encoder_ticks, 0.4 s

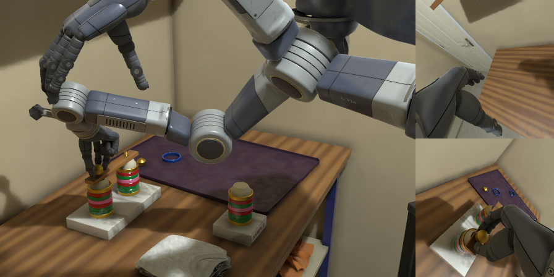R joints 33 50 -21 55 -21 -110 95, 494 -510 157, 0 1 -100, -52 -86 0, 27, tips 17 26 124, 24 68 125, 6 68 125, -10 43 56, -22 42 51. L joints -66 95 44 75 -77 -99 -6, 513 -38 509, 0 0 -100, -100 0 0, 96, tips 15 12 123, 21 -106 124, 4 -106 125, -13 -107 122, -28 -104 102. Torso joints 710. Base. Camera 571 643 721, -27 -88 -40, -95 30 -1
2424,2613,1808,2679,1805,799,3126,27,17,26,124,24,68,125,6,68,125,-10,43,56,-22,42,51,1301,3128,2552,2900,1174,927,1985,96,15,12,123,21,-106,124,4,-106,125,-13,-107,122,-28,-104,102,710,0,0,2048

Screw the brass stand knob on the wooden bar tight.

2601,2454,1704,2972,1923,1038,2609,29,15,24,124,23,68,125,7,68,125,-10,39,61,-21,40,57,1302,3128,2553,2898,1174,928,1986,96,15,12,123,21,-106,124,4,-106,125,-13,-107,122,-28,-104,102,710,0,0,2048
